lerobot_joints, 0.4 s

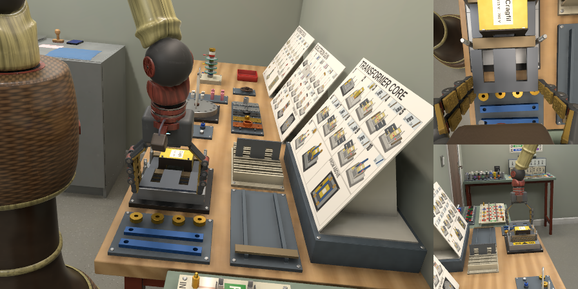R joints 61 39 11 101 15 34 -138, 336 -461 67, 8 15 -99, 90 -43 1, 119. Torso joints 303. Base. Camera 113 -1156 498, 39 83 -41, 92 -39 9
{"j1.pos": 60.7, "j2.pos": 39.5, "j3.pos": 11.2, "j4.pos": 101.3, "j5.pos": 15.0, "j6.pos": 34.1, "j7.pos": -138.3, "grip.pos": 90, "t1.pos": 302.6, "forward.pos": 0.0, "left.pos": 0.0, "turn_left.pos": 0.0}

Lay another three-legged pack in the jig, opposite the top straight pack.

{"j1.pos": 58.6, "j2.pos": 38.9, "j3.pos": 12.0, "j4.pos": 102.5, "j5.pos": 14.9, "j6.pos": 32.5, "j7.pos": -136.8, "grip.pos": 84, "t1.pos": 302.6, "forward.pos": 0.2, "left.pos": 0.1, "turn_left.pos": 0.0}
